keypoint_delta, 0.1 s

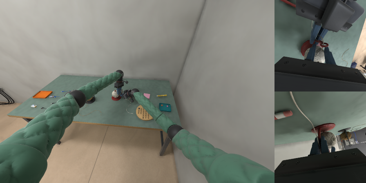R -176 734 797, -75 52 40, -49 -3 -87, 7. L -198 700 794, -7 94 -34, -42 -34 -84, 28. Camera 788, 0 65 76, 100 0 0

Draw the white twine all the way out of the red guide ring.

R501499500496500494503501507 L496498490501501501502500501
